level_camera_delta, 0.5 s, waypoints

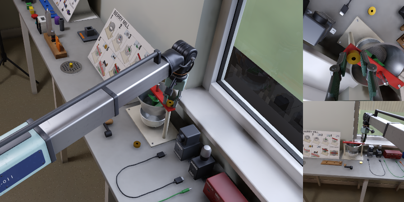R 157 879 1022, -7 100 3, -94 -7 33, 28. Camera 1089, 6 65 75, 100 -9 0

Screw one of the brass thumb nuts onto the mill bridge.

R500501499500402501515
